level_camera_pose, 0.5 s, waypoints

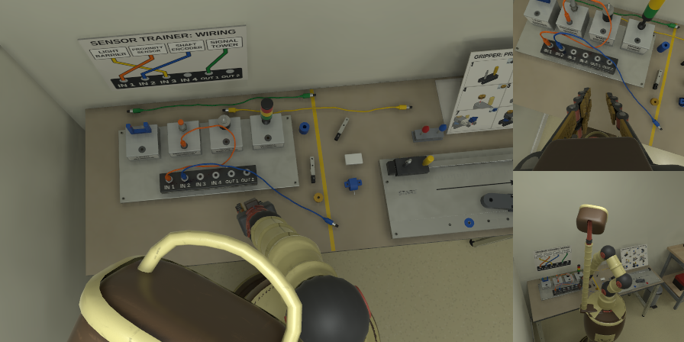R -16 1301 249, -14 93 34, 91 -1 41, 32. Camera 1485, 0 96 26, 100 0 0
R496825312486593534591499541032

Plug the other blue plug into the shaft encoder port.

R530832316515599493573494569032
